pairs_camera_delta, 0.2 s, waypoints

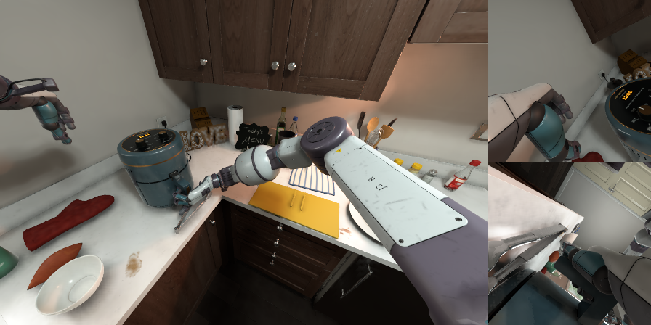R -304 122 707, -98 -13 17, -22 64 -74, 0, tips 83 120 94, 31 57 106, 9 42 98. L -549 -95 501, -13 66 74, 51 69 -52, 49, tips 22 -23 153, 30 -93 154, 6 -93 154. Base. Head 0 36. Camera 1547, 0 -81 -59

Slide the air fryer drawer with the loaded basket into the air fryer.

R: position x=+1 y=-3 z=-3 rotation rx=+2.5 ry=-1.0 rz=+1.2 thumb thumb_x=+3 thumb_y=-4 thumb_z=+4 index index_x=+0 index_y=+1 index_z=-2 middle middle_x=-1 middle_y=+2 middle_z=-14 | L: position x=+1 y=+0 z=-2 rotation rx=+0.1 ry=-0.1 rz=+0.0 grip=-1 thumb thumb_x=+0 thumb_y=+0 thumb_z=+0 index index_x=+0 index_y=+0 index_z=+0 middle middle_x=+0 middle_y=+0 middle_z=+0 | base forward=+0 left=+0 turn_left=+0.0
